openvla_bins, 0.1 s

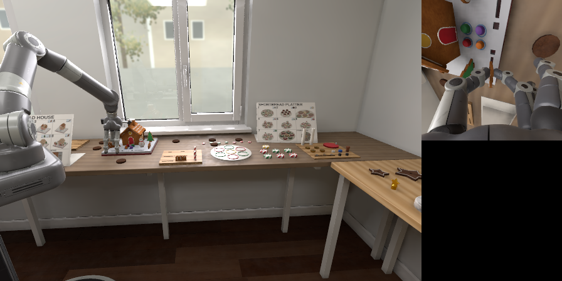R -581 8 1295, -12 85 51, 12 52 -84, 2, tips 0 -14 176, 30 95 176, 0 11 178, -30 96 176. Base. Camera 505, -1 -95 -32

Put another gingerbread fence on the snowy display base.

127 132 129 129 128 128 0 128 128 128 128 128 128 128 128 128 128 128 128 128 128 128
